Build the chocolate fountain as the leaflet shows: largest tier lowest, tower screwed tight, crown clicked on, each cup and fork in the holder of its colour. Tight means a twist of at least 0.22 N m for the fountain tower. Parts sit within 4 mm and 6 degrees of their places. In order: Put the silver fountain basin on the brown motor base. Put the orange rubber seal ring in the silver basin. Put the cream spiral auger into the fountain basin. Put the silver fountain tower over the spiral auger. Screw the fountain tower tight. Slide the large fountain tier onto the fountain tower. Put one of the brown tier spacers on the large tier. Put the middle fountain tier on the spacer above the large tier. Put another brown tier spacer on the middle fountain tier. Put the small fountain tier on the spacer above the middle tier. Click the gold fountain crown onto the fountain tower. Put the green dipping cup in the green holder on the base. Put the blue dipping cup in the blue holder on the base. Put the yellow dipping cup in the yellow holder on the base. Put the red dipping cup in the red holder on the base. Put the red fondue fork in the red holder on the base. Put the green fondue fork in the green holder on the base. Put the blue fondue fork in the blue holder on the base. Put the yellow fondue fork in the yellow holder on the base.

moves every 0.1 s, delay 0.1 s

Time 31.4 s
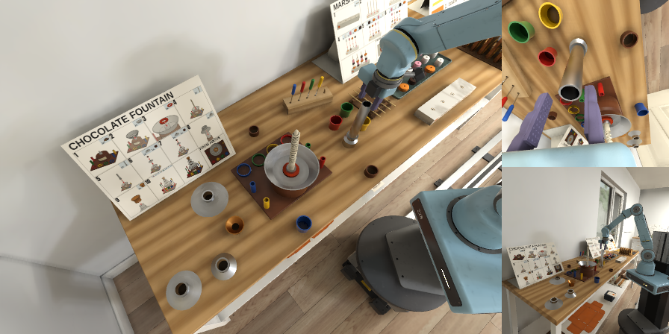C560 R584644380500600500541500409044e627543331

R499521502
R500519502
R500512502
R499507502
R499503501
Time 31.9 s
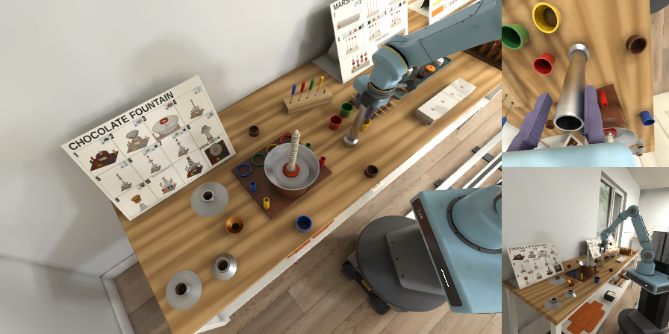C560 R584653381501600500541500409044e623546336

hold
hold
R500500500500500500460
R500500500500500500460
R500500500500500500460
R500500500500500500466
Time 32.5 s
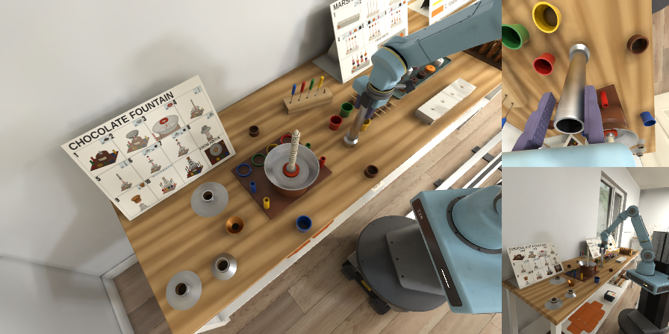C560 R584654381501600500541500409035e622546337

hold
hold
R500499500
R500495500
R499489499
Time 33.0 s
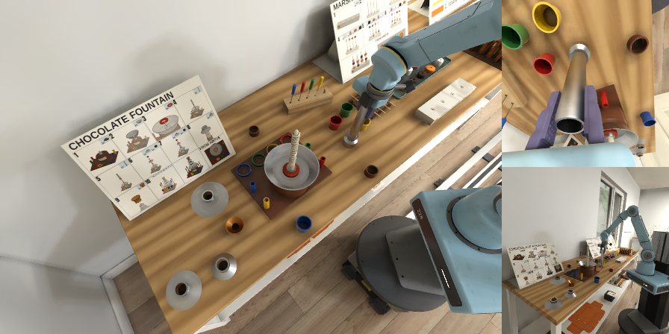C560 R584654381501600500541500409029e622546337

R496481497500498500500
R492475495500495500500
R484470489500490500500
R475466484500485500500
R472462482500482500500
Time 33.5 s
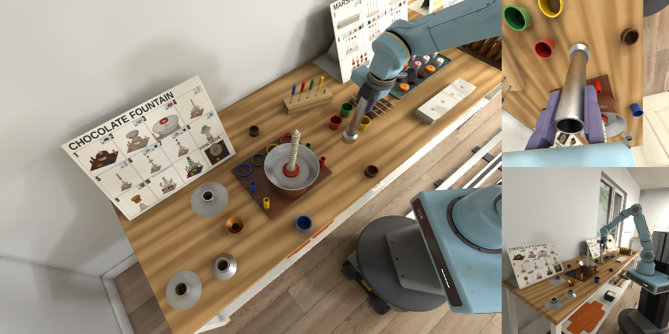C560 R578641378501600500551500414029e625543331

R473460483500482500500
R473458483500481501500
R473458482500481501500
R475458483500481500500
R475458484500481500500
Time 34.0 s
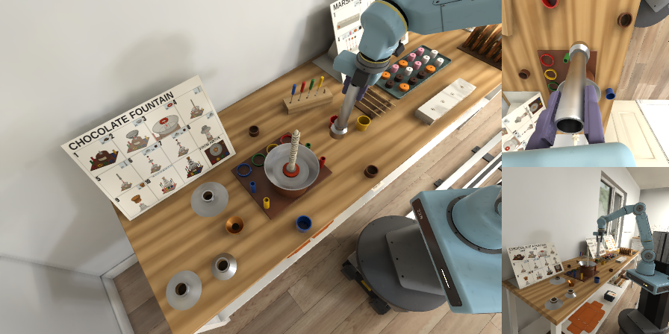C560 R563619369501600501578500437029e627541325

R474459484500482500500
R475459484500482500500
R474460483500481500500
R474460483500481500500
R471460481499481500500
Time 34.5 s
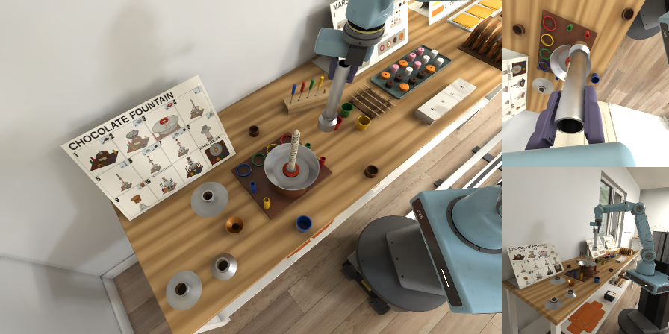C560 R549597360501600501595500468029e623542324

R470463481499482500500
R468471480500482501500
R467479479500482501500
R472491482500486500500
R480500488500491500500
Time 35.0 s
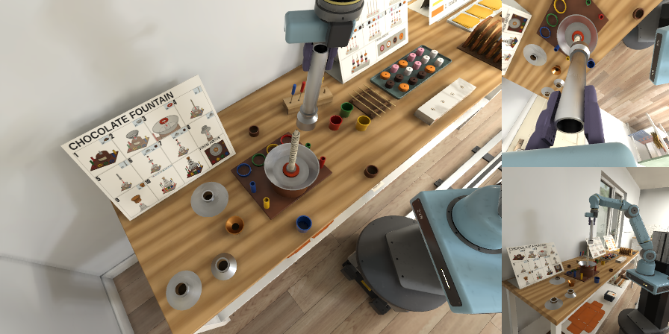C560 R532581350500600501600500502029e609548326

R491502494
R498500498500499500500
hold
hold
R499503502
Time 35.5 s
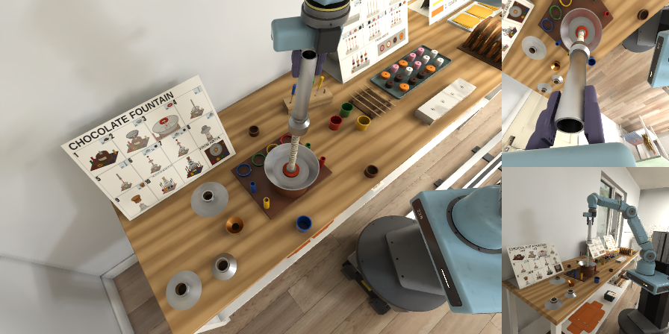C560 R528581348500600501600500507029e604551326

R499507503
R499510502
R500512500e505499504
R500515500
R500519501
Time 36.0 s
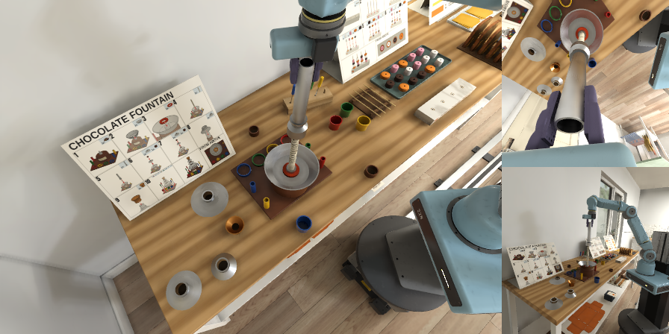C560 R528586348500600501600500507029e605551327

R500525500
R501531500
R501534500
R500535500
R500534500
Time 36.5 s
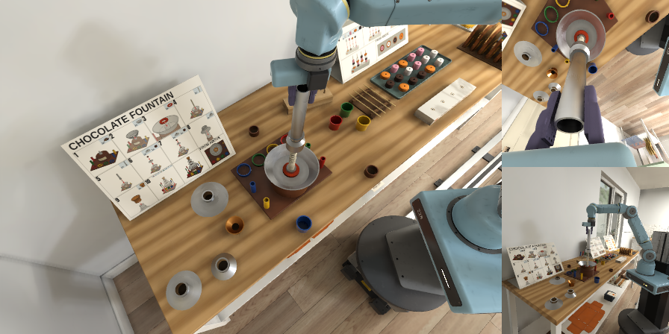C560 R528602348500600501600500507029e607550328

R500534500
R500534500
R500535500
R500533500
R501531500
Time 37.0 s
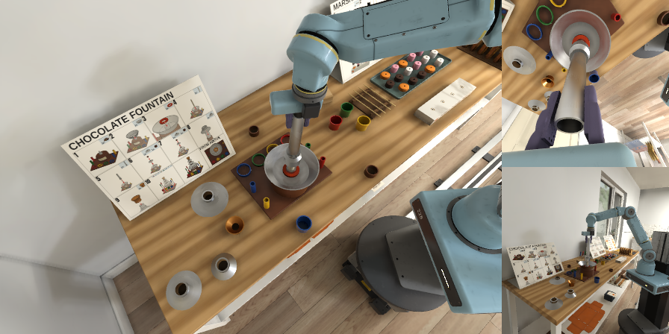C560 R528621349500600501600500507029e606551330

R501523500
R500515500
R500509500
R500506500
R500503500
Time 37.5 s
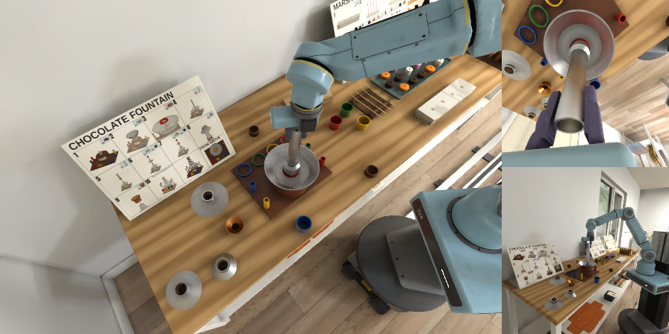C560 R528631348500600501600500507029e603553332

hold
hold
R500503499500510500500
R500503498500523500500
R500503496500537500500
R499503495500547500500
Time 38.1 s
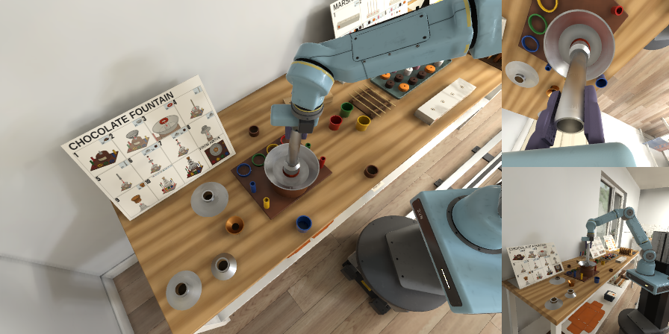C560 R528631348500600501599500484029e603553331

R498503494500552500500
R496503495500553500500
R495503496500553499500
R495503497500553499500
R494503498500553499500
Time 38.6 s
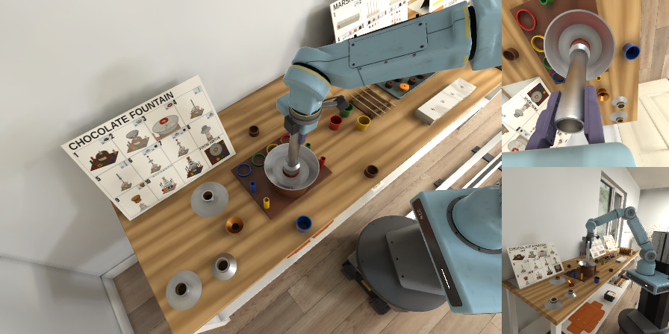C560 R526631345501600500544500410029e600552324

R494503499500553499500
R494503501500552499500
R494503502500553499500
R494503503500553499500
R495503504500553499500
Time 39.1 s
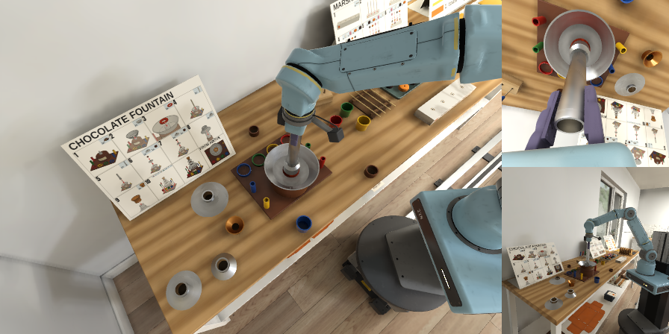C560 R523631344501600500450500414029e596554318

R496503505500553500500
R496503506500554500500
R498504507499552500500
R499504507500553500500
R500504508500554500500
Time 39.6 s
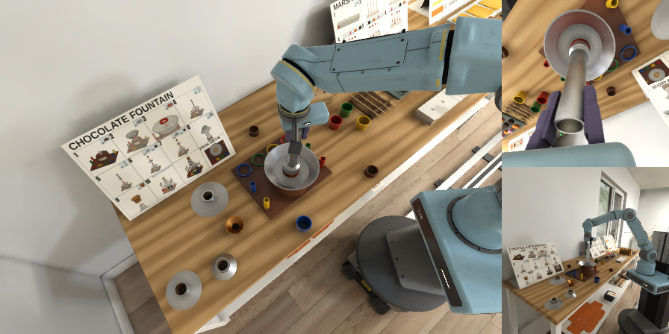C560 R521631347500600500400500493029e591556313

R502504507500553500500
R503504507500552500500
R504504506500553500500
R505504506500553500500
R506504505500551500500
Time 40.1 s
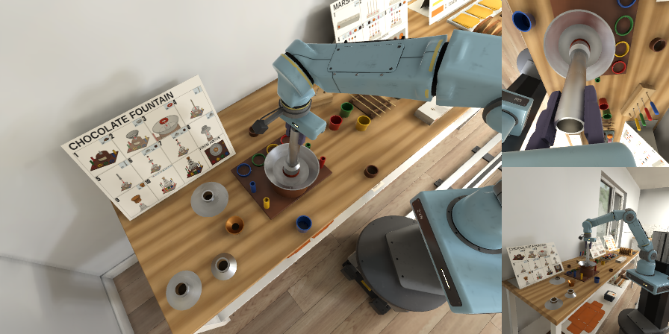C560 R522631350499600500440500580029e588559307

R506504503500542500500
R505504502500531500500
R503504501500516500500
R502504501500506500500
hold
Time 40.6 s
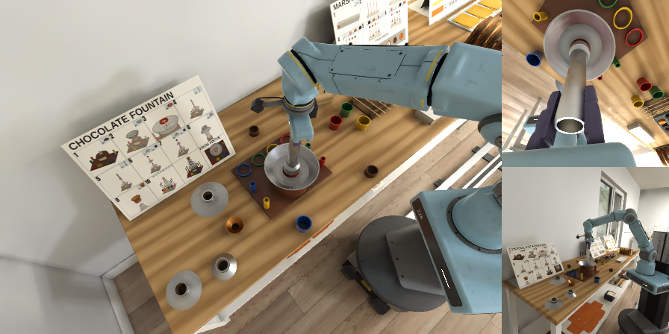C560 R524631351499600500492499600029e586560302

hold
R501504500500500500514
R501504500500500500508
hold
hold
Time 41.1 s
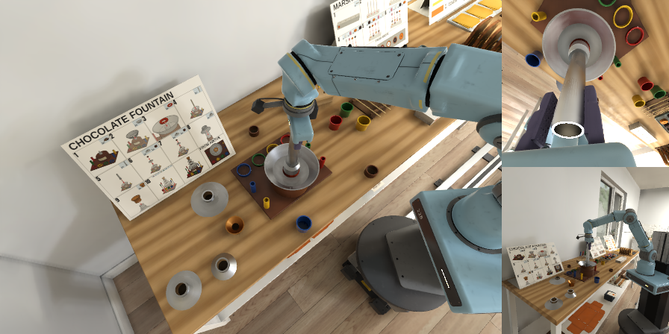C560 R524632351499600500492500600037e586560302

R499499500500494500500
R497499501500483500500
R495500500500469500500
R494500499500456500500
R494499496500449500500
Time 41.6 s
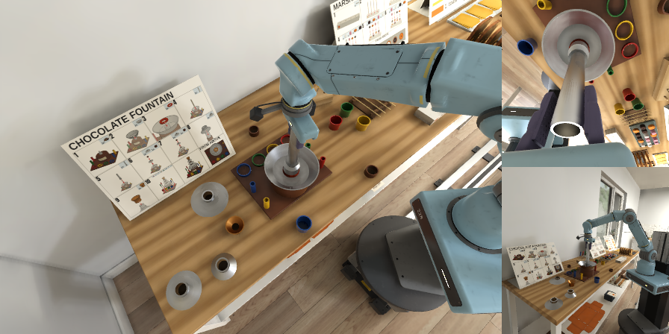C560 R522632351499600500459500591037e586560304

R495499494500447500500
R497500493500447500500
R498500493499446500500
R499500493499447500500
R501500492500446500500
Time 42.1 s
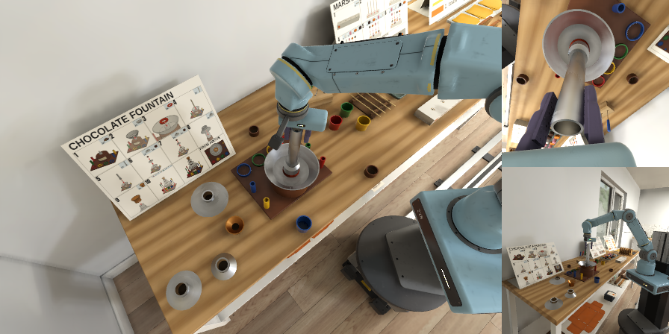C560 R520632348500600499401500514037e589558311

R503500492500446500500
R504499493500446500500
R505500494500446500500
R506499495500446500500
R507499497500445500500
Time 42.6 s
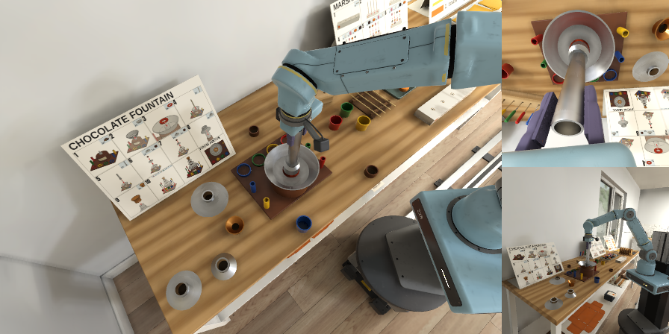C560 R522632344501600500435500424037e593555316

R508500499500446500500
R508500500500447500500
R508499502500445500500
R506499503500452500500
R504500504500463500500
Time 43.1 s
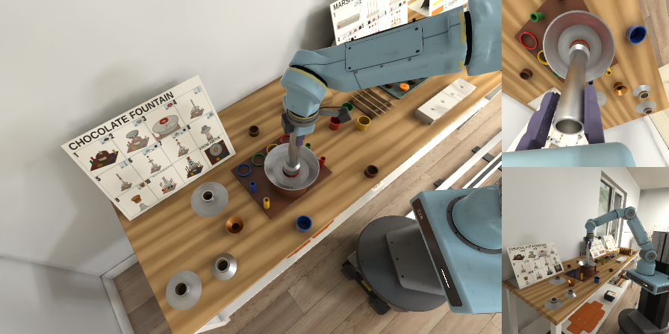C560 R526632344501600501530500405037e599553322

R502500503500476500463
hold
R500500501500498500500
hold
hold
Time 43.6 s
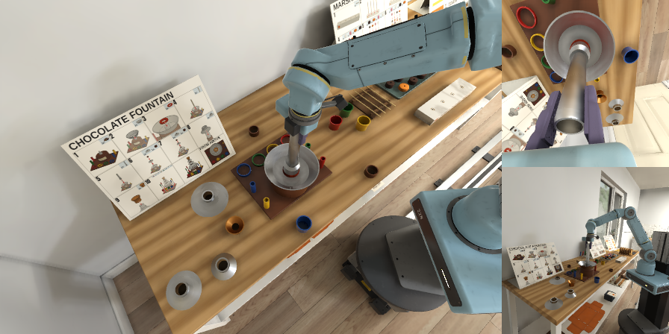C560 R527632345501600501557500418029e600552324

hold
R499500500500507500500
R498500499500517500500
R496501499500531500500
R495501498500544500500
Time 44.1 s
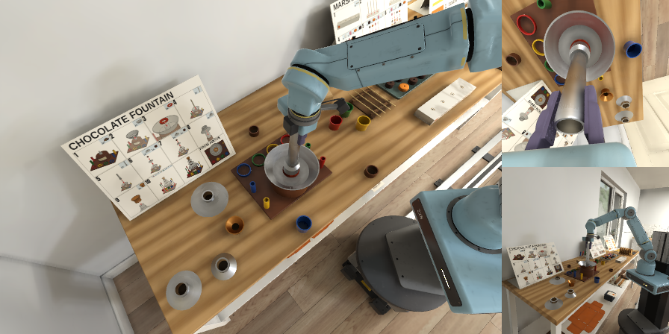C560 R526632345501600501542500409029e600553323

R494501499500552500500
R493501500500554500500
R493501502500555500500
R493501503500555500500
R494501505500554500500
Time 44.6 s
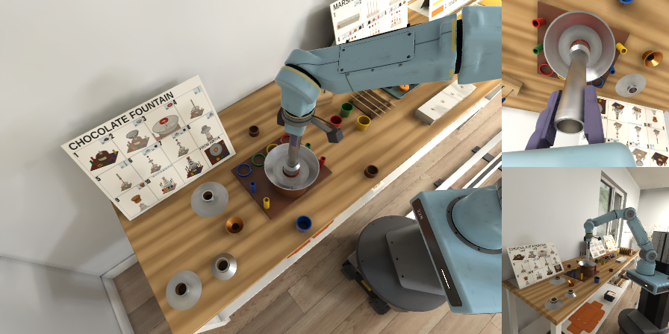C560 R523632344501600500449500414029e595554318

R495501506500555500500
R496501507501555500500
R498501507501555500500
R499501508501554500500
R501501508500554500500
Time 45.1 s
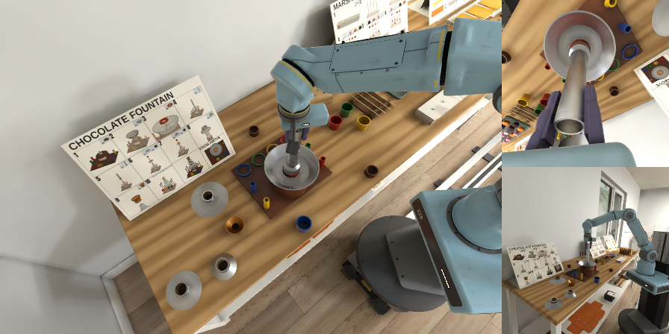C560 R521632347500600499400500499029e591557313

R502501508500555500500e495503492
R504501507500555499500e496503491
R505501506500555499500
R506501505500554499500
R506501504500548499500
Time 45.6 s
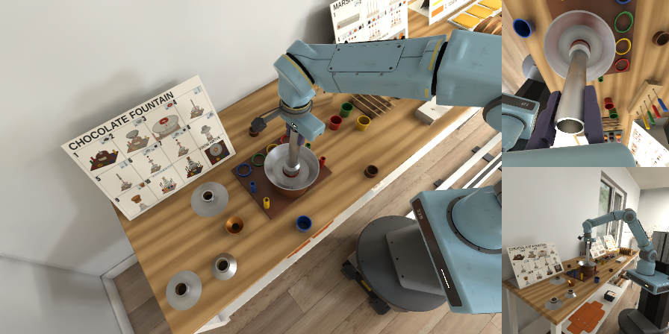C560 R522632350499600500447500585029e588558307

R506501503500537499500
R504501502500523499500
R503501501500511499500
hold
hold
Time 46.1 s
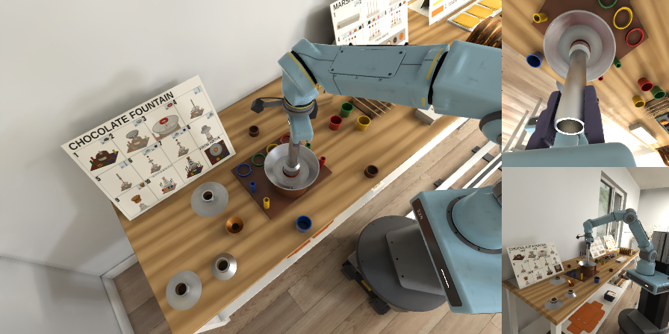C560 R524632351499600500493500600029e586560302

R501501500500499499514
R501501500500499499508
hold
hold
R500500500500498500500
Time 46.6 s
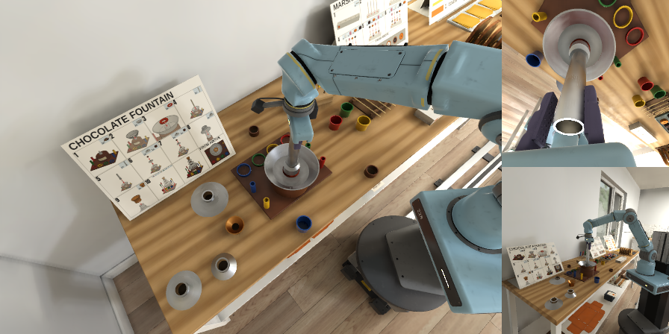C560 R524632351499600500492500600037e586560302

R498500501500488500500
R497500501500476500500
R495500499500462500500
R494500496500450500500
R494500495500445500500
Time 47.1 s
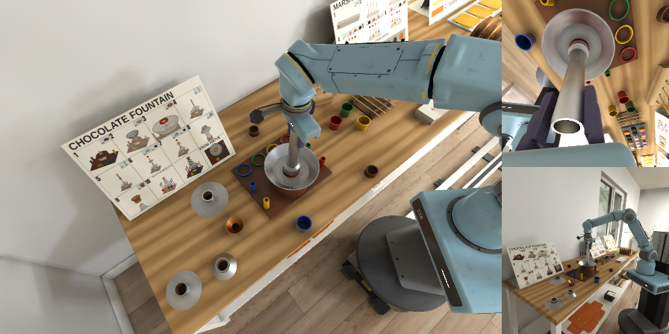C560 R522632351500600500450499587037e587559306

R495500494499445500500
R497499492499444500500
R499500492500444500500
R501500492500445500500
R502500492500444500500
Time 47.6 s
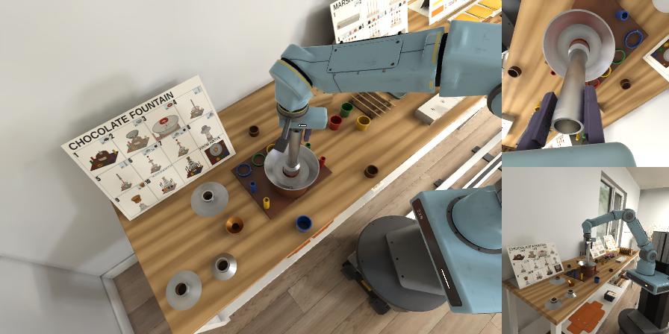C560 R520632347500600500400500500037e590557312

R504500493500445500500
R505500493500444500500
R506500495500445500500
R507499496500444500500
R508499498500445500500
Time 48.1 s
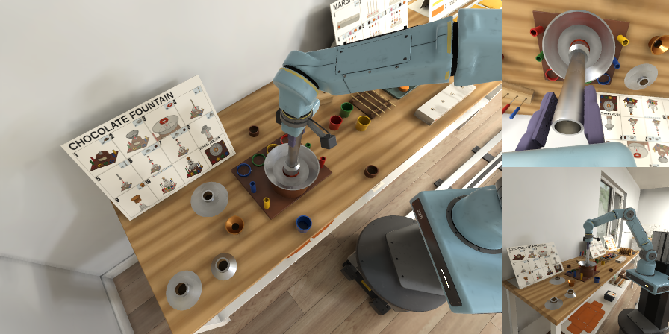C560 R523632344501600500450501414037e595555318

R508500500500444500500
R508500502500446500500
R507500503500447500500
R506500504500448500500
R505500506500448500500
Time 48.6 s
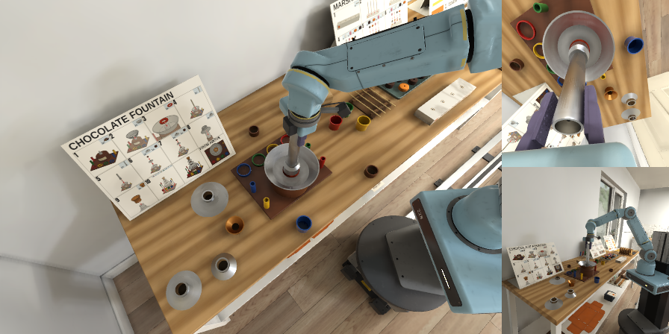C560 R527632344501600501548500412037e600553323

R503500506500456500500
R501500505500466500463
R500500503500480500500
R500500501499493500500
hold
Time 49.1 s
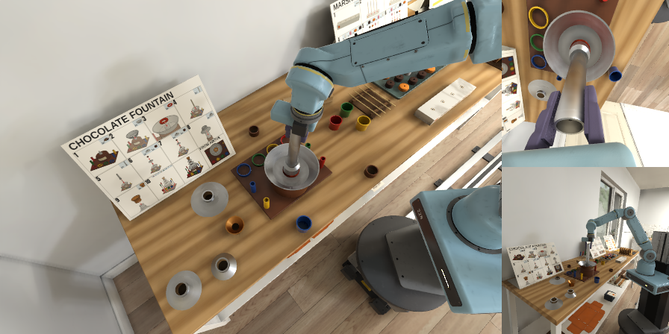C560 R528632347501600501590500457029e602552328

R500500500500501500500
R499500499500509500500
R499500498500520500500
R497500497500534500500
R496501496500547500500
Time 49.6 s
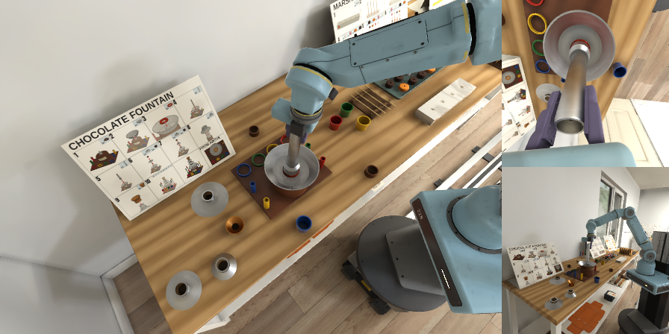C560 R528632346501600501580500440029e602552327

R495501496500553500500
R494501497500553500500
R493501499500553500500
R493501500500553500500
R493501501500553500500
